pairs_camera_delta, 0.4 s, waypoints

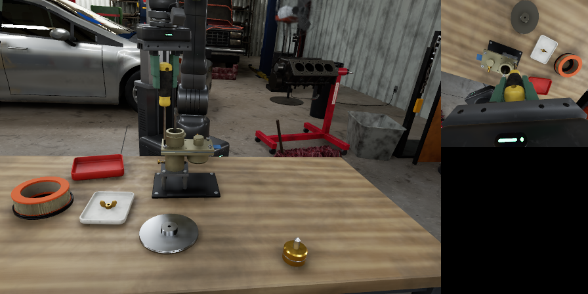R -129 -151 707, -6 92 39, -85 16 -51, 32. Base. Camera 439, 7 -92 -39

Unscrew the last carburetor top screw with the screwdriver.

position x=-3 y=+0 z=+0 rotation rx=-3.5 ry=+49.1 rz=+20.7 grip=-10 | base forward=+0 left=+0 turn_left=+0.0
